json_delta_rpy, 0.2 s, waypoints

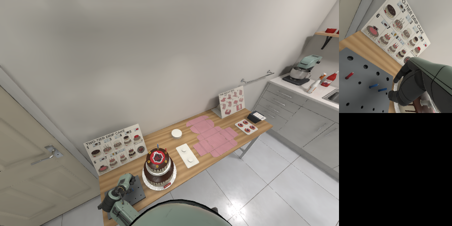R 327 341 889, 12 -23 -96, 90 45 1, 14, tips 19 33 148, 21 80 150, 8 52 89, -13 48 80. Base. Head 13 42. Camera 111 19 1816, 72 16 -67, 22 -97 0

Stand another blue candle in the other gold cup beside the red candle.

{"arm": {"position": {"x": -1.0, "y": 0.0, "z": -11.1}, "rotation": {"roll": 0.4, "pitch": 0.3, "yaw": 0.2}, "thumb": {"thumb_x": 0.2, "thumb_y": 0.6, "thumb_z": -0.2}, "index": {"index_x": -0.1, "index_y": -0.2, "index_z": 0.0}, "middle": {"middle_x": 0.0, "middle_y": 0.1, "middle_z": 0.2}, "ring": {"ring_x": 0.0, "ring_y": 0.0, "ring_z": 0.1}}, "base": {"forward": -0.2, "left": 0.0, "turn_left": 0.0}, "head": {"pan": -0.1, "tilt": 0.0}}
